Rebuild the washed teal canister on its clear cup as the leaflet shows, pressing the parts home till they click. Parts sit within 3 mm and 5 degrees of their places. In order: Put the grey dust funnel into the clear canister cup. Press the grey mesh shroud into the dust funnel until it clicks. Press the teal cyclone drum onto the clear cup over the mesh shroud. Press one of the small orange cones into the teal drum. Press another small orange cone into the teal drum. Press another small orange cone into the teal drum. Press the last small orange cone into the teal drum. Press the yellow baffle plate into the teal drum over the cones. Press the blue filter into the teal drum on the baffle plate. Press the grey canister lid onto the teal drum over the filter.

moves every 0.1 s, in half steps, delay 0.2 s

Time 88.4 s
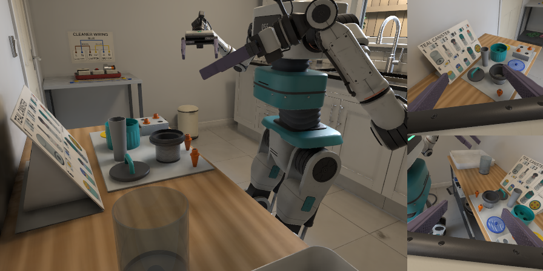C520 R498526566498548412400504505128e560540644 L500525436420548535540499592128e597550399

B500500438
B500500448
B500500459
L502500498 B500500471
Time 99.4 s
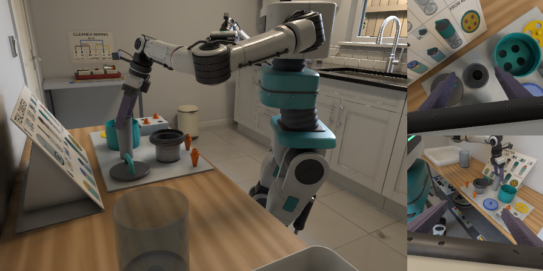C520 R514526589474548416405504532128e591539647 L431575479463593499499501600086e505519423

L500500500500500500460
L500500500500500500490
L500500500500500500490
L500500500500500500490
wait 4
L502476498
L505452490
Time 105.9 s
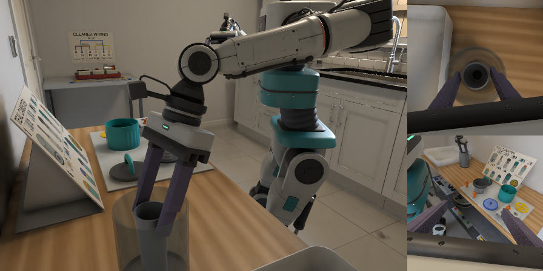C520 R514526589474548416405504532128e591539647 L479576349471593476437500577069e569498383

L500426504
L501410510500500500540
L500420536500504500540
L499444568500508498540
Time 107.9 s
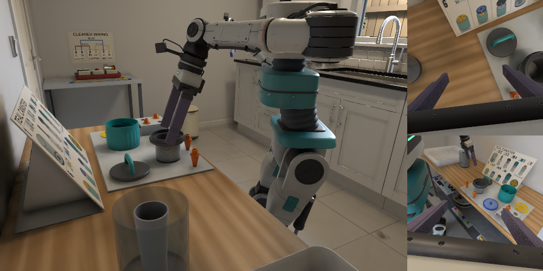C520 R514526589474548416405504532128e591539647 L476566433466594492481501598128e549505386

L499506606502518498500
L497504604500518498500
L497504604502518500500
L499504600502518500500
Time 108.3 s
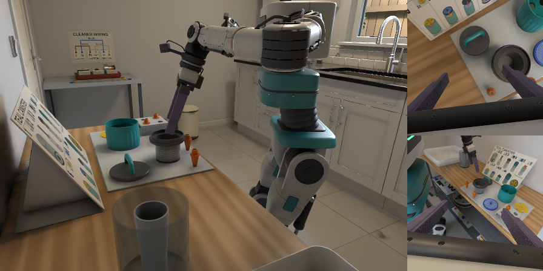C520 R514526588474548416405504532128e591539647 L475568459466594497496501600128e531510394

L499502578500514500500
L498500554500510500500e462502531
L498500528
L501500508502502500500
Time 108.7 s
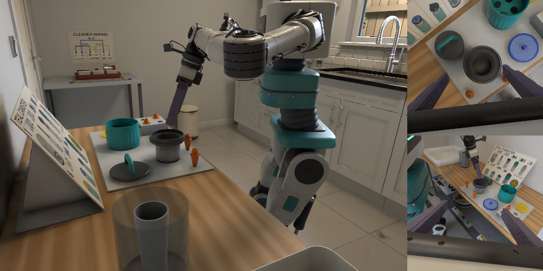C520 R514526589474548416405504532128e591539647 L475568477466594501506501600128e518513404

hold
hold
L494512502
L488526503
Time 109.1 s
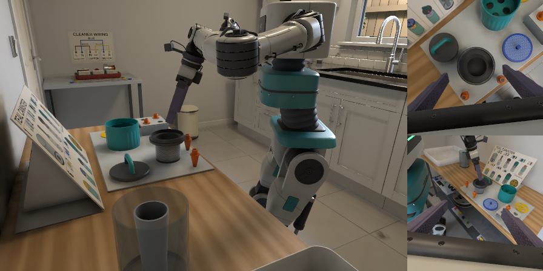C520 R514526589474548416405504532128e591539647 L475568478466594502507500600128e518513405

L482540501
L476548502
L476550502
L480546501
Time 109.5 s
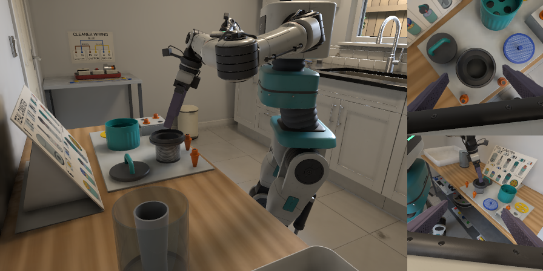C520 R514526589474548416405504532128e591539647 L472575478467594502507500600128e517516406

L486536501
L492526501
L496512500
L498504500
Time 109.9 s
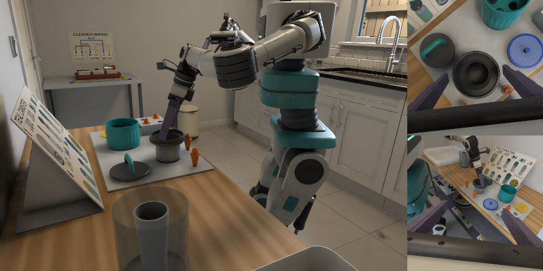C520 R514526589474548416405504532128e591539647 L468584478467594502507500600128e517520407

hold
L500500500500500500460
L500498500500500500460
L500498500500500500460
L500500500
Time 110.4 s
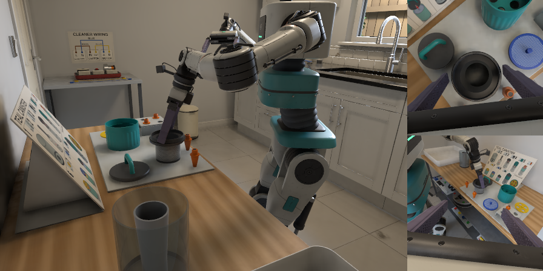C520 R514526589474548416405504532128e591539647 L467585478467594502507500600128e517520407

hold
L500500500500500500460
L500500500500500500490
L500500500500500500490
L500500500500500500490
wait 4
L500478498
L501454490500498500500
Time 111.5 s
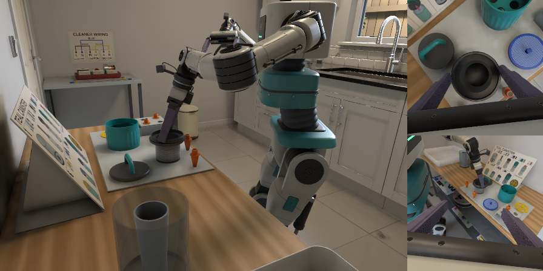C520 R514526589474548416405504532128e591539647 L467585479466594502507500600115e517520407

L504436464500494500500
L510432437500488500500
L512436417500482500500
L512444409500480500500
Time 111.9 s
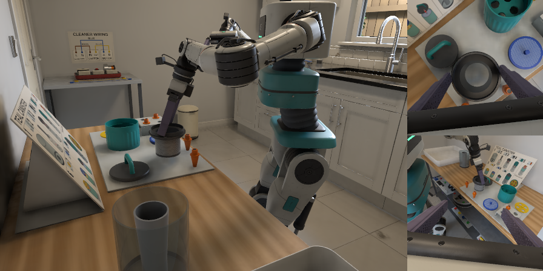C520 R514526589474548416405504532128e591539647 L468573471466594501502500600115e521514402

L514450405500480498500
L513452403498482498500
L513454401498482500500
L513458401498480500500
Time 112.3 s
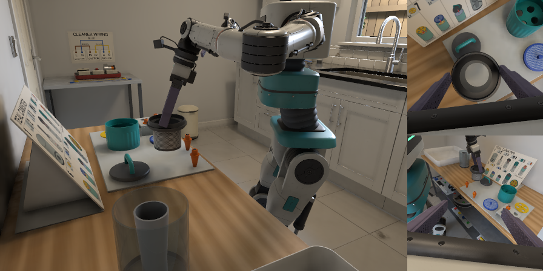C520 R514526589474548416405504532128e591539647 L471562453467594497489500599115e535507392

L513462399500480500500
L513464399500480500500
L515466397498480500500
L515470397498480500500
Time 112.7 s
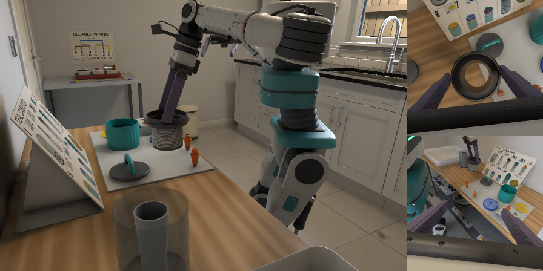C520 R514526589474548416405504532128e591539647 L474554431468594492475500597115e551502385

L515472395500482500500
L515476395500482500500
L515480395498480500500
L515482395498480500500e538494497
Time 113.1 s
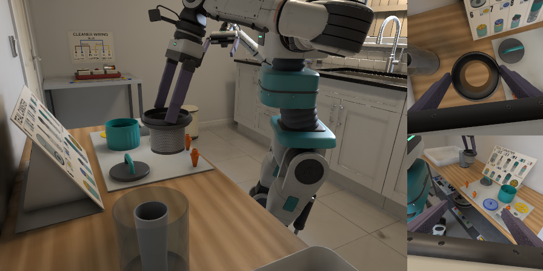C520 R514526589474548416405504532128e591539647 L478546406469594487460500592115e565498383

L515486393498480500500e532502498
L517488393498480500500
L517492393498480500500
L515496399498482500500
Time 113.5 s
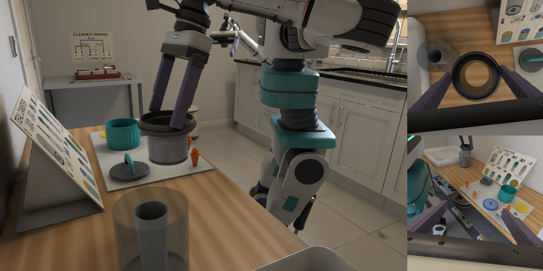C520 R514526589474548416405504532128e591539647 L481544386471594483449500586115e572498383

L513498419498486500500
L508498445498490500500
L504498472
L501498492500498500500
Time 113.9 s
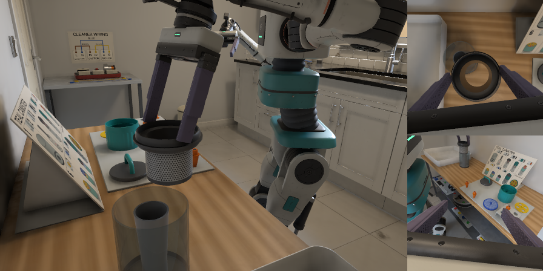C520 R514526588474548416405504532128e591539647 L484543366474594479439500579115e575497383

hold
hold
L491500485
L483502461
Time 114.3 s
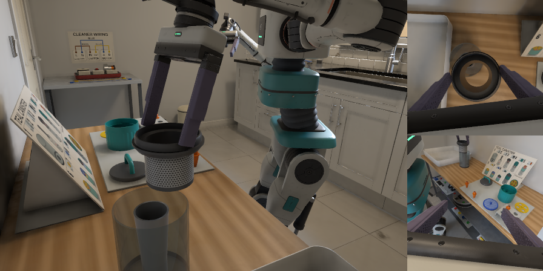C520 R514526589474548416405504532128e591539647 L484543364474594479437500578115e575497383

L474510440
L471520430
L478548447
L490572475
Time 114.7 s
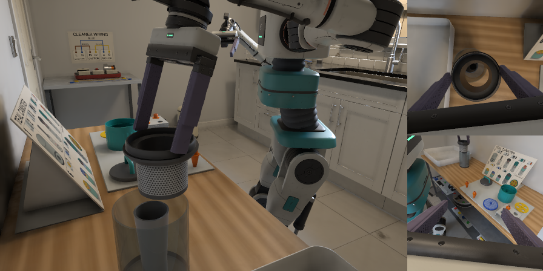C520 R514526589474548416405504532128e591539647 L480544354474594480438500578115e568498383

L497574492
L500566498
L502556500
L502546500
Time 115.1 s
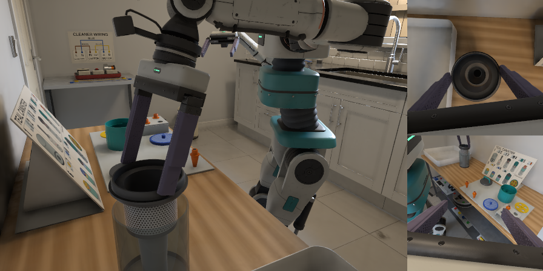C520 R514526589474548416405504532128e591539647 L478559349474594479437500578115e568498383

L500538500
L502536502
L500540502
hold
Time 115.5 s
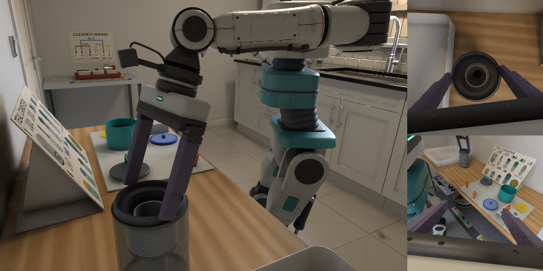C520 R514526589474548416405504532128e591539647 L478565348473594478437500578115e568498383

hold
hold
L500518502502502496513
L500504502
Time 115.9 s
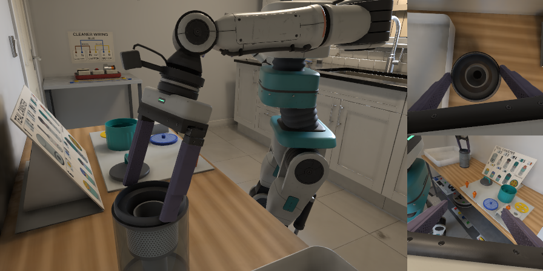C520 R514526589474548416405504532128e591539647 L478566348472593477437500577115e568498383

L500500502
hold
hold
hold
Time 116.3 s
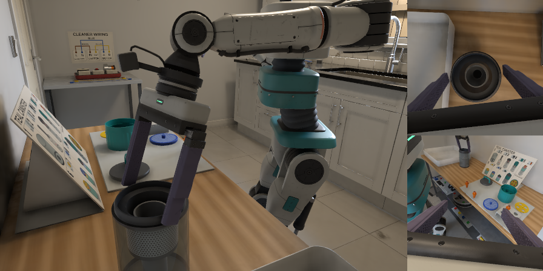C520 R514526589474548416405504532128e591539647 L478566349474594478437501578128e568498383

hold
hold
hold
L498478504
L495458516
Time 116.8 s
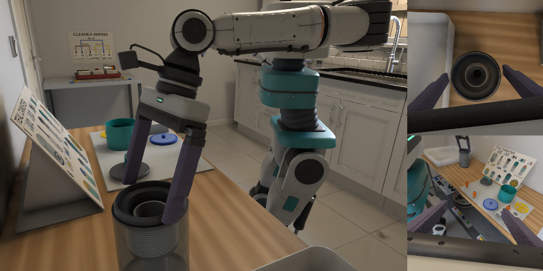C520 R514526589474548416405504532128e591539647 L478566349474594478437501578128e568498383

L485462549500506500500
L476478584500510500500
L471492600500512500500
L469500604500512500500
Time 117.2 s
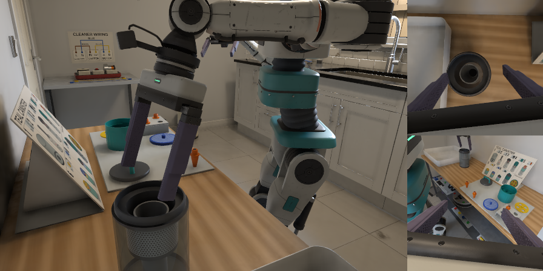C520 R514526589474548416405504532128e591539647 L474558362472594479441501581128e568498383

L469502604500512500500
L469502606502512500500
L471502606502512500500
L469502606500514502500
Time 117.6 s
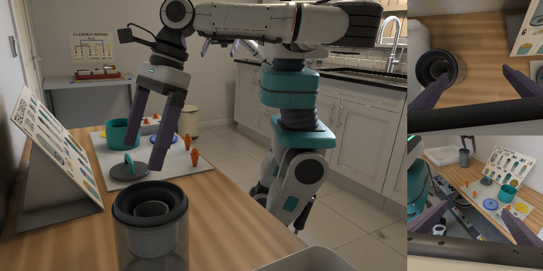C520 R514526589474548416405504532128e591539647 L468559385471594482449501586128e562500383

L469502604500514502500
Re502500500 L471502604500512500500e445510512
L469502606502512500500
L467500604500512502500
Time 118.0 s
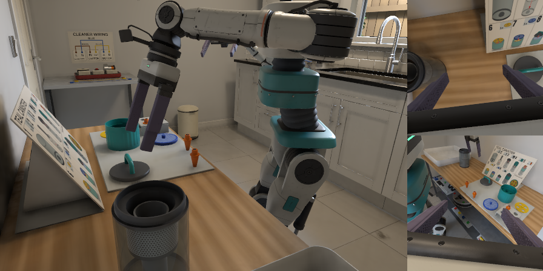C520 R514526589474548416405504532128e591539647 L461559408468593484457501590128e551503385

L471504604500512500500
L471504606500514500500
L469504606502514500500
L469504604502512502500
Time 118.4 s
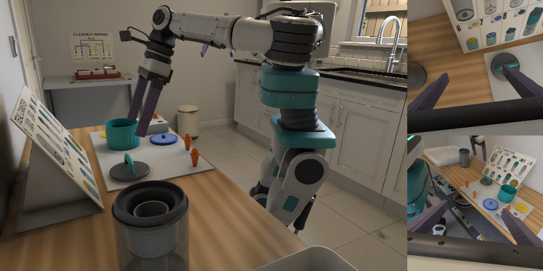C520 R514526589474548416405504532128e591539647 L455559428467593487465501594128e536506391

L469504604500512502500
L471504606500512502500
L471504606500512502500e434502557
L471506604500514500500
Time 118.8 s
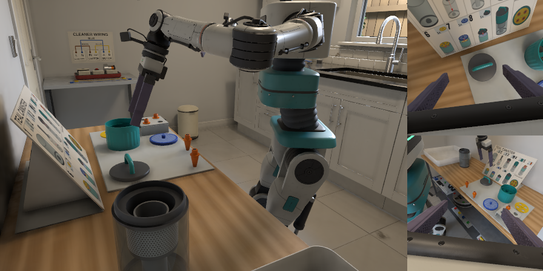C520 R514526589474549416405504532128e591539647 L448560454465593491475500597128e521509402

L469504604500514502500
L469506604500512502500
L471506604500512502500
L471506606500512502500
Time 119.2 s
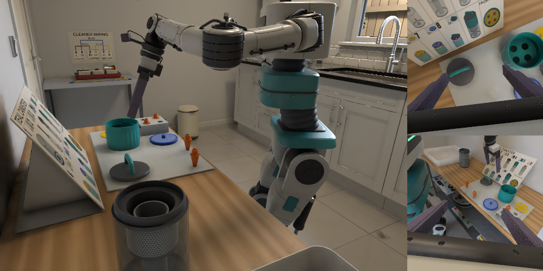C520 R514526589474549416405504532128e591539648 L441562477464593493484501599128e507510417

L471508606502514502500
L471514602502514502500
L472534592500512502500
L477554578500512502500
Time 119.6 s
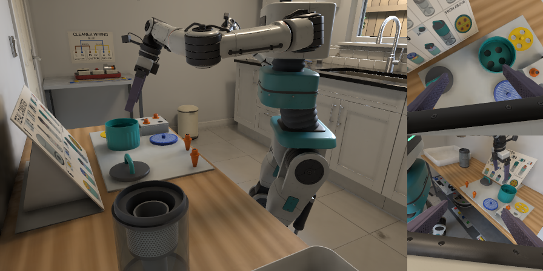C520 R514526589474549416405504532128e591539648 L435564497463593497492500600128e498511434

L487560551500510502500
L494548524500506502500
L497528508502504502500
hold
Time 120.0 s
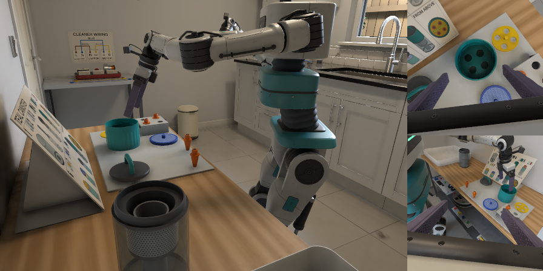C520 R514526589474548416405504532128e591539648 L432575509462593499499501600128e496515445

hold
hold
L500518498
L498534498
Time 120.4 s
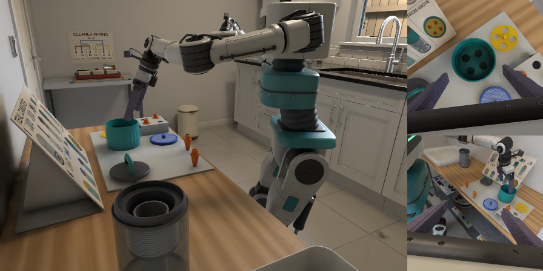C520 R514526589474548416405504532128e591539648 L432576509462592500500500600128e496516445

L488548499
L478550499
L468542498
L458526499
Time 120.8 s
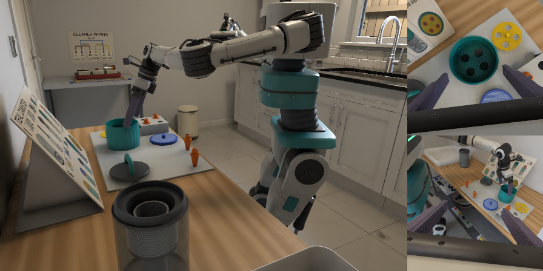C520 R514526589474548416405504532128e591539648 L429585509462593500500500600128e497520446

L460516501
L468510500
L482504499
hold
